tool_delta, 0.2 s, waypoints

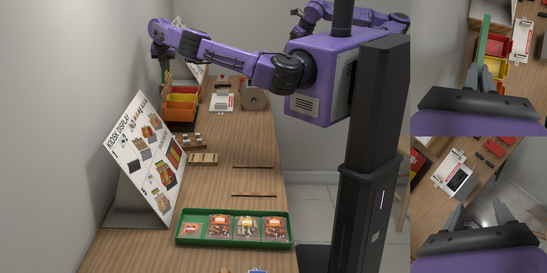R 367 452 1809, -36 86 36, 71 0 71, 64. L -180 483 1687, 0 87 50, 100 4 -7, 12. Base. Camera 725, -1 43 90, 100 3 0

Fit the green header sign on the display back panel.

R500500500 L497496507501501500488 B500500500
